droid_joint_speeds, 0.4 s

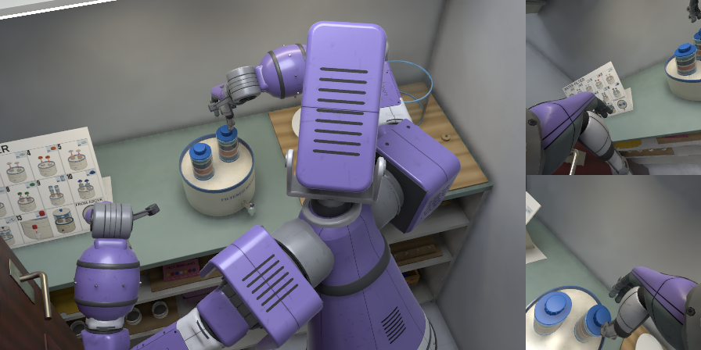R joints 113 42 -98 106 56 -79 83, 547 -149 272, 0 0 -100, 97 -25 0, 48, tips 15 15 125, 24 80 127, 6 77 126, -10 39 68. L joints 42 55 -8 131 52 -96 33, 426 266 280, 0 1 -100, -100 10 0, 96, tips 15 13 123, 21 -106 124, 4 -106 125, -13 -107 122. Torso joints 496. Base. Camera -299 445 1307, 48 -40 -78, -67 -74 -3

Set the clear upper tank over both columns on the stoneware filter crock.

[0.00, 0.00, 0.00, 0.00, 0.00, 0.00, 0.00, 0.00, 0.000, -0.048, -0.008, -0.003, 0.047, -0.007, -0.005, 0.054, -0.004, -0.005, 0.155, 0.111, 0.00, 0.00, 0.00, 0.00, 0.00, 0.00, 0.00, 0.00, 0.000, 0.000, 0.000, 0.000, 0.000, 0.000, 0.000, 0.000, 0.000, 0.000, 0.000, 0.000, 0.000, 0.000, 0.000, 0.000]
